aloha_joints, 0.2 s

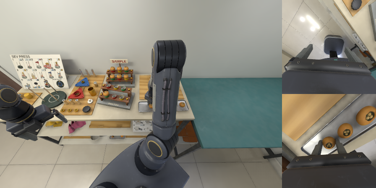R joints -4 23 -48 123 2 29 33, 302 -400 27, -1 0 -100, -96 -29 1, 44. L joints -22 16 -2 96 -19 77 26, 420 148 250, 0 0 -100, 0 -100 0, 110. Torso joints 538. Base. Head -41 50. Camera 30 -51 687, 48 -42 -77, -66 -75 0
[-0.387, 0.276, -0.037, 1.668, -0.327, 1.336, 0.450, 1.00, -0.068, 0.396, -0.830, 2.140, 0.026, 0.500, 0.570, 0.40, 0.538, 0.000, 0.000, 0.000, -0.716, 0.874]

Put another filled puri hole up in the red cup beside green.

[-0.387, 0.275, -0.037, 1.669, -0.327, 1.336, 0.450, 1.00, -0.173, 0.341, -0.896, 2.131, -0.029, 0.573, 0.637, 0.40, 0.538, 0.000, 0.000, 0.000, -0.715, 0.874]
